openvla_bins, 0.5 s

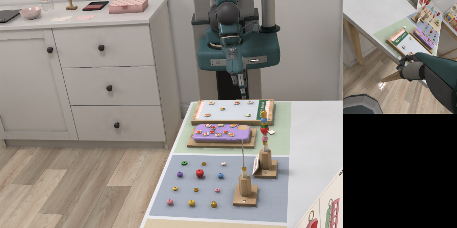R 227 -94 1646, 24 73 64, -15 68 -72, 0, tips 32 79 94, 29 110 121, 6 40 64. Camera 733, -12 -88 -46

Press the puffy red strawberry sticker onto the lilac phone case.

132 131 122 126 128 126 0 128 128 128 128 128 128 128 128 128
